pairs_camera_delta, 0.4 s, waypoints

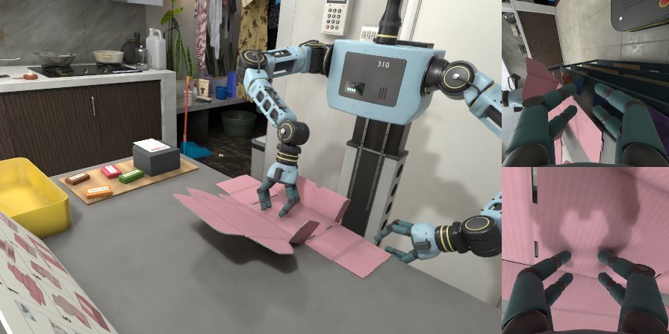R 70 118 964, -21 96 19, 87 27 -41, 36, tips 19 -27 130, 19 25 130, -19 27 131, -19 -27 131. L 349 200 876, -67 24 71, 27 96 -6, 24, tips 19 20 131, 19 -20 131, -19 -20 131, -19 19 131. Base. Camera 1334, 8 -91 -40

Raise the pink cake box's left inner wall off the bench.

R: position x=-1 y=+3 z=+1 rotation rx=-0.2 ry=+0.1 rz=+0.2 grip=+2 thumb thumb_x=+0 thumb_y=+0 thumb_z=+0 index index_x=+0 index_y=+3 index_z=+1 middle middle_x=+0 middle_y=+0 middle_z=+0 ring ring_x=+0 ring_y=+0 ring_z=+0 | L: position x=+8 y=-29 z=-3 rotation rx=-6.8 ry=+4.8 rz=-1.9 grip=+1 thumb thumb_x=+0 thumb_y=+0 thumb_z=+0 index index_x=+0 index_y=+0 index_z=+0 middle middle_x=+0 middle_y=+0 middle_z=+0 ring ring_x=+0 ring_y=-1 ring_z=+0 | base forward=+0 left=+0 turn_left=+0.0
